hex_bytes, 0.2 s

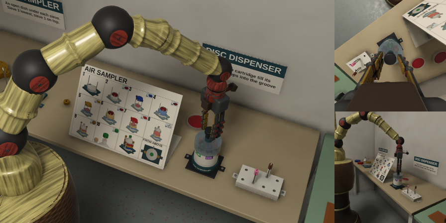R 211 1136 1110, 1 100 1, -62 0 79, 47. Base. Camera 2105, 3 69 72, 100 -5 0

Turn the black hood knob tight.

7F77FF7FB818809368A54800800800
